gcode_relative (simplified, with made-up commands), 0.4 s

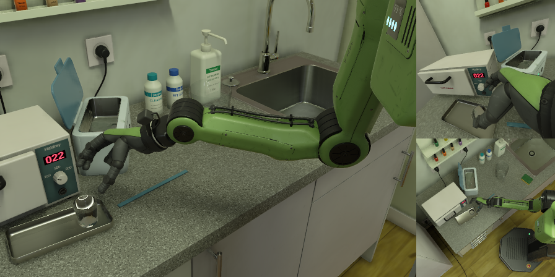R 563 -205 110, 56 45 -70, 66 -75 4, 77, tips 15 0 124, 24 92 125, 6 92 126, -10 40 66. Camera 294 404 569, 6 -86 -51, -100 -8 1

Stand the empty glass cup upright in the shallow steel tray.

G91 G1 X-2.7 Y-3.0 Z11.4 A-0.1 B-0.2 C-0.1 S76.5
